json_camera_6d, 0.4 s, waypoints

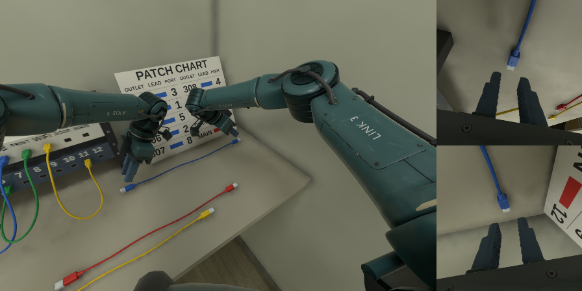R 53 -52 680, 54 35 77, -57 -52 64, 23. L -258 81 516, -44 85 29, 57 51 -64, 23. Base. Head -17 39. Camera 445, 0 -78 -63
{"right": {"position": [0.053, -0.052, 0.680], "rotation": [-0.619, 0.782, 0.075, -0.574, -0.516, 0.636], "gripper": 0.023}, "left": {"position": [-0.258, 0.081, 0.516], "rotation": [0.694, 0.117, 0.710, 0.571, 0.511, -0.643], "gripper": 0.023}, "base": [0.000, 0.000, 0.000], "head": [-0.301, 0.681]}

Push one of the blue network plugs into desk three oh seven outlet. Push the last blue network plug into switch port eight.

{"right": {"position": [0.060, -0.036, 0.696], "rotation": [-0.625, 0.778, 0.072, -0.574, -0.520, 0.633], "gripper": 0.023}, "left": {"position": [-0.260, 0.101, 0.526], "rotation": [0.699, 0.120, 0.705, 0.564, 0.515, -0.646], "gripper": 0.023}, "base": [0.000, 0.000, 0.000], "head": [-0.301, 0.681]}
